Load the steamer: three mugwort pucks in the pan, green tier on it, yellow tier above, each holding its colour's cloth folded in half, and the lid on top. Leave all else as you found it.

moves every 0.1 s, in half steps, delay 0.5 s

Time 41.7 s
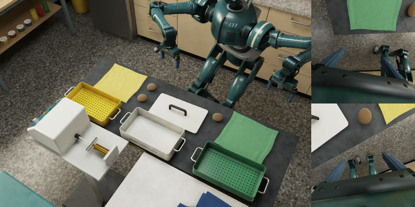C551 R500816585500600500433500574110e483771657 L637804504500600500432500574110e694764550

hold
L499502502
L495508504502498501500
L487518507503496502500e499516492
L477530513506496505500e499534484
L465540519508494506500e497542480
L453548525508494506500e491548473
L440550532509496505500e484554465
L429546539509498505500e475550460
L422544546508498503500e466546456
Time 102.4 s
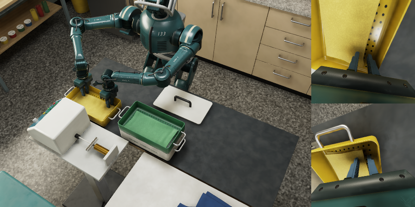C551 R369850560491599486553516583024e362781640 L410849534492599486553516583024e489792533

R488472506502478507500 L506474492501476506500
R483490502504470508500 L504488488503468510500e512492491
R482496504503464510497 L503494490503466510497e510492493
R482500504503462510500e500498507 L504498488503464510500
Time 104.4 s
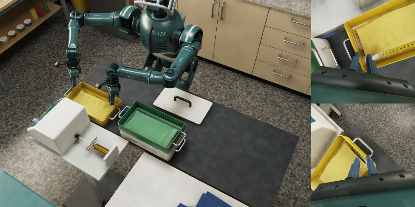C551 R354834564482596479458512590021e361777651 L415833524482596478457513589021e499787526

R482502501501468508500 L505500486501468508500
R486500499501474506500 L505498491501474508500
R490504500501482506500 L502500494501482506500
L501500496500490503500
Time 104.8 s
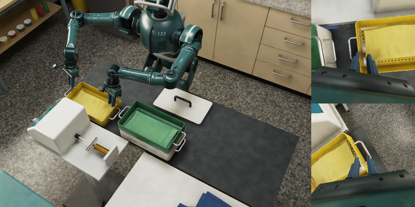C551 R350834564482595475434507575021e361778653 L416833521482595475434507575021e500789526

hold
R500500500500500500500
hold
R500502500 L498504499
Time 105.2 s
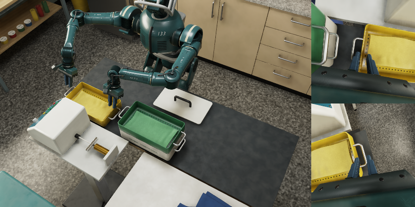C551 R346835565482594472418502557021e360778655 L417833518482594472418501557021e501789525

R497516498 L498516496
R495532494 L496528492501502498500
R493540490 L496534489
R493538490 L494534488500500500500
R493536490 L494534488
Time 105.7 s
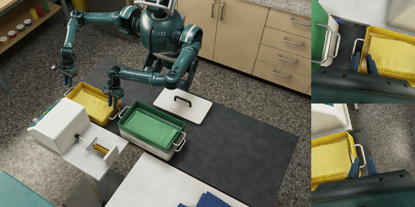C551 R345835565482594471416500554021e360778655 L417833518482594471415500553021e501789525

R495534491 L495532491
R496522495 L496520495
R500508497
hold
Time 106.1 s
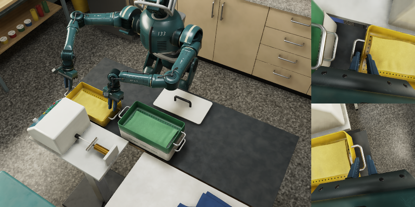C551 R344841564482594472416500554021e360780654 L417838516483594472416501554021e500791526

hold
R500498500500500500479 L500500500500500500479
hold
hold
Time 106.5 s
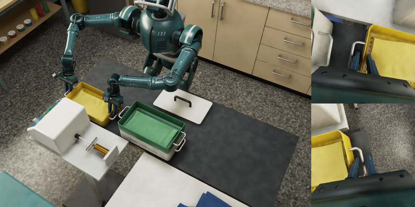C551 R343848562482594472416500554021e360782651 L416844514483594472416501554021e500795526

hold
hold
hold
hold
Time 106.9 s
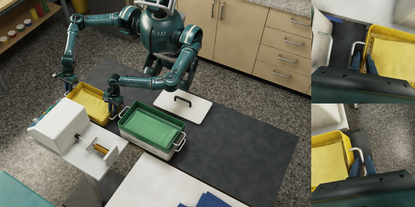C551 R343847562482594471416500554014e360782651 L416844514483594471416501554013e500795526

hold
R499474502 L500472500
R499444502 L500442500
R499412502 L501412498
R500400500 L501398498
R501392498e506460499 L502392497e496442499
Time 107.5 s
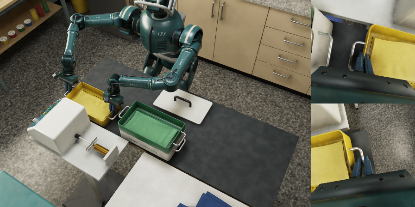C551 R343847562482594471416500554008e360782651 L416844514482594471416501554003e500795526

R505392496e506458492 L509394495e499440502
R527400485e507460480 L529402482e518450493
R548418471 L550418468e539460485
R569448457 L572448452500498500500
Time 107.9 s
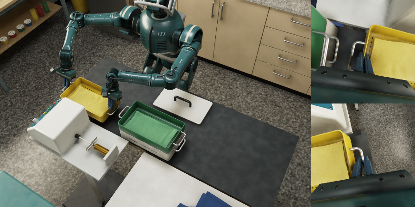C551 R343834562482594471416500554008e360779652 L416831514482594472416501554003e499790526

R583474448500500500500 L587474443
R590492443 L593492438
R591498441e520478435 L593498438
R590500443 L592500440
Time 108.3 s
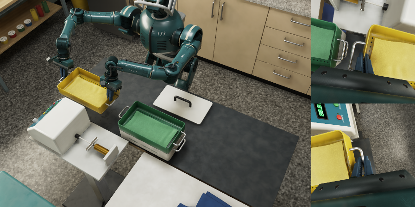C551 R347813559482594471416500554008e362771650 L419810512482594472416500554003e500778526

R591500444 L595500439
R592502442 L595500439
R592500442 L595500439e580504498
R591500444 L594500441e574504502
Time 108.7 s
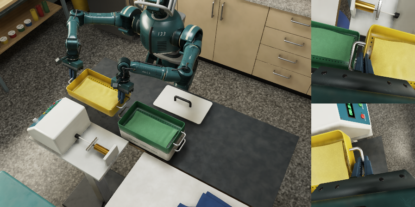C551 R365808548482594472416500554008e364766639 L437805501482594472416500554003e515777520

R591500444 L595498439e569504505
R592500442 L595498439500496497500e562506508
R591500444 L593500438e560504511
R592500442 L594500436e554500511
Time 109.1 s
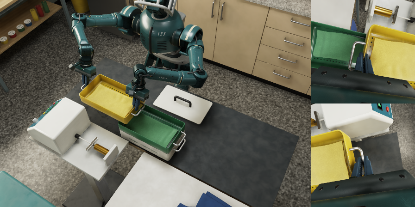C551 R384808535482594472416500554008e370762624 L457805488482594472416500554003e533779517

R591502444 L595500439
R588506444 L594506441
R582510449 L586510445
R567514458 L569514452
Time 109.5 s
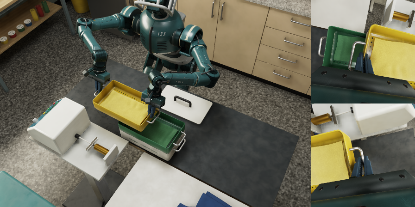C551 R404808523482594472416500554008e381760609 L476805476482594472416500555003e548780519

R549514469 L552512465
R525508484 L530508480
R508502496
hold
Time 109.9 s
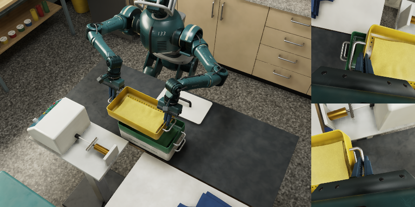C551 R423809511482594472416500554008e396760594 L495806464481594472416500555003e560781521

hold
R500510497499498502500 L504508498
R499518494499496502500 L506518499500494497500
R498520496 L504520501
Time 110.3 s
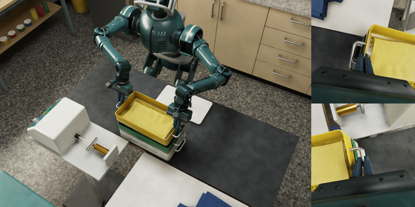C551 R432811505482594472416500554008e407762587 L504808458481594472416500555003e564783523

R498516499 L503518500
R497516500 L500514500498496499500
R497514500 L500514500
R499508502 L501510498
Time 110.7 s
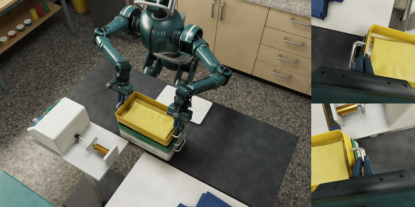C551 R432812505482594471416501554008e407763587 L505809458482594472416500554003e564783523

L501504498
hold
hold
R499502502500500500512 L501500498500496497516
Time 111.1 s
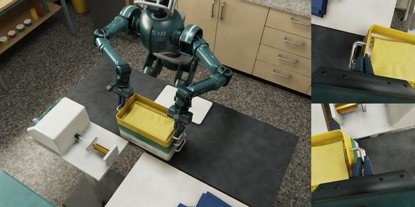C551 R432816504483594471415501553008e407765587 L505813458482594471415500553003e566785523

hold
hold
L498502499
hold
hold
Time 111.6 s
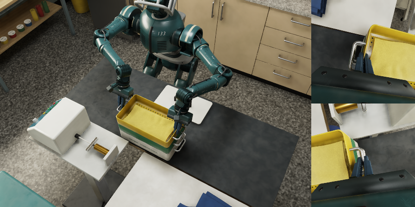C551 R432817504482594471415500553010e407765587 L505814458482594471415500553003e566785524

hold
hold
hold
hold
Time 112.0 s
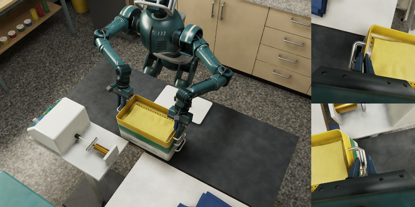C551 R432817504482594471415500553020e407765587 L505814458482594471415500553010e566785524

R507472508 L505472509
R512444517 L511444519
R512426524 L514428528e514470508
R509430525 L514434534500504500500e512472507
R505454516e500472513 L513460543501516496500
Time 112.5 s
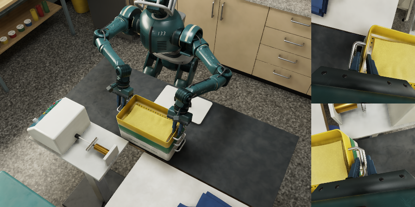C551 R432817504482594471415500553020e406765587 L505814458483594471415501552019e565785523

R501480508 L510492553503528492523
R498492503 L508510559503534492500
R498496503 L507520563503538490500
R498496503 L507520566503538490500
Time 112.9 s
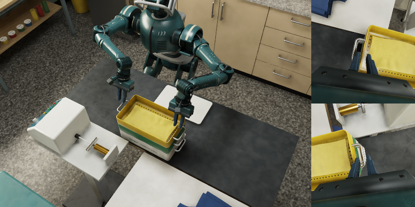C551 R434805508482594471415500553020e406760588 L507802463483594471415501552019e567781524

R496498505 L509518567505536491500
R495500504 L508520565505536491500
R493498502 L508522565505538491500
R492498504 L508524565505538491500
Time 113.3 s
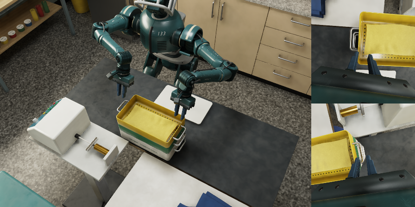C551 R434800510482594471415500553020e406756590 L509801476482596476430505572036e574780528

R494498505 L508526562503536492500
R495500504 L508530559503536492500
R496500502 L508532559503536490500
R496500502 L509536557503536490500
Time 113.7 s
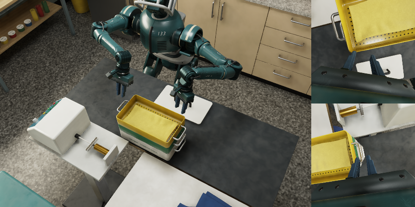C551 R433800511482594471415500553020e405756591 L511805490483597483453507588042e580782532

R498500503500502500500 L509538555505536491500
R498498503 L507542553505536491500
R496498502 L508542552503536492500
R495500504 L508542552503536492500
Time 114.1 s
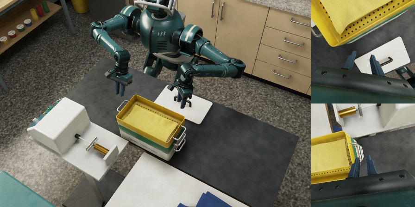C551 R432800511482594471415500553020e404756592 L512811502485598489475507597042e584783535

R495500504 L508542552502538491500
R496498502 L508542552502538491500
R496498502 L508540552505536491500
R498500503 L508540552505534491500
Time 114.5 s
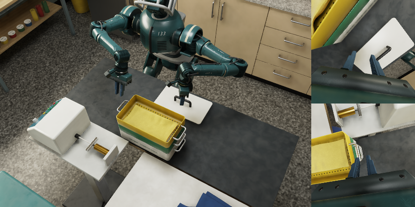C551 R431800512482594471416500554020e403755592 L514819513490599494503506600042e588785538

R496500502 L507536546503532492500
R496500502 L506528535502524494500
L503520525501518496500
R499500502 L500510513501510498500
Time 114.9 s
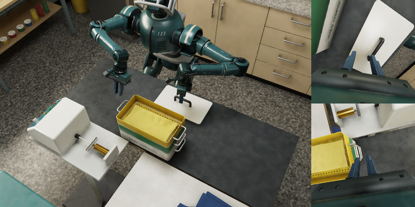C551 R430799513482594471416500554020e402755593 L516828524495600498530504595042e590786540

hold
L502500501500500500500
hold
hold
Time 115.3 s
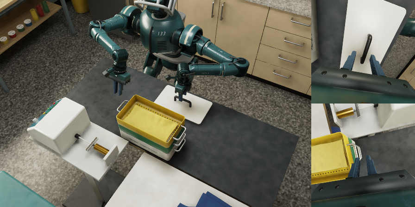C551 R429799513482594471416500554020e401755593 L517835533500600500550500587042e591787541

L502522501
L502542504
L500548503
L499542502
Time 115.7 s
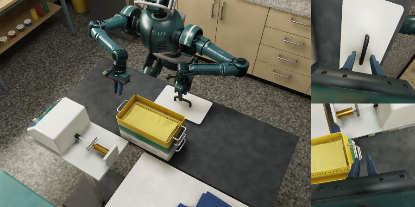C551 R429799513482594471416500554020e401755593 L517836534500600500552499585042e591787541

L500526500
hold
hold
L500500500500500500465
